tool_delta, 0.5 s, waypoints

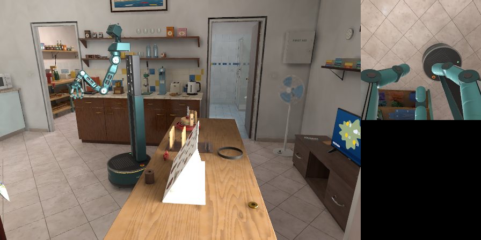R -1036 399 2233, 0 100 -1, 58 1 81, 44, tips 0 -30 152, 26 15 153, -26 15 152. Base. Camera 635, 0 28 96, 100 0 0

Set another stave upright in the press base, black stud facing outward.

R499498501500500500500t500500500i500500500m500500500 B580506593
